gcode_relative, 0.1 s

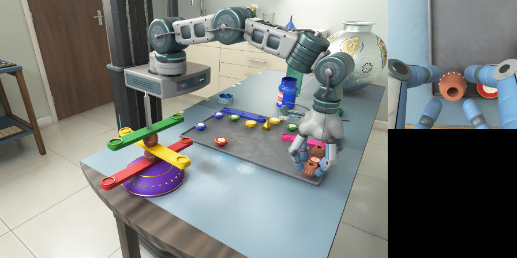R 734 -80 46, -1 0 -100, 60 80 -1, 50, tips 0 -35 157, 35 0 158, 0 34 158, -34 0 158. Base. Camera 913 -748 458, -61 66 -45, 73 68 -1

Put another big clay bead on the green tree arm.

G91 G1 X0.6 Y0.0 Z-1.6 A0.0 B0.0 C0.0 S50.2
